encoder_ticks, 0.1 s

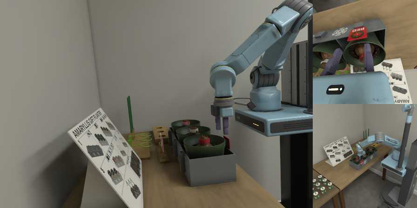R joints -81 55 -54 108 43 60 -21, 415 350 161, 0 0 -100, -2 100 0, 58. Torso joints 581. Base. Camera 684 1058 369, -5 -99 -12, -99 6 -9
1132,2668,1428,3271,2533,2726,1805,58,581,0,0,2048

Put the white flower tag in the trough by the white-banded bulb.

1187,2650,1423,3263,2500,2741,1765,58,580,0,0,2048
